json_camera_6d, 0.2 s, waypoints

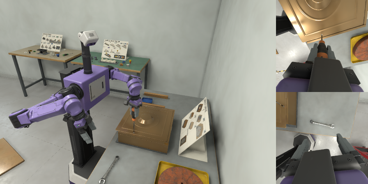R -255 230 963, 35 82 45, 1 48 -88, 94. L -24 146 1178, -1 88 48, 71 34 -61, 30. Base. Camera 941, 3 -88 -47
{"right": {"position": [-0.255, 0.230, 0.963], "rotation": [0.939, -0.306, -0.160, 0.006, 0.476, -0.879], "gripper": 0.094}, "left": {"position": [-0.024, 0.146, 1.178], "rotation": [0.700, -0.339, 0.629, 0.714, 0.343, -0.610], "gripper": 0.030}, "base": [0.000, 0.000, 0.000]}

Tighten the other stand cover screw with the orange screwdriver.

{"right": {"position": [-0.256, 0.230, 0.964], "rotation": [0.939, -0.306, -0.160, 0.005, 0.477, -0.879], "gripper": 0.094}, "left": {"position": [-0.024, 0.144, 1.177], "rotation": [0.165, -0.483, 0.860, 0.986, 0.099, -0.134], "gripper": 0.000}, "base": [0.000, 0.000, 0.000]}
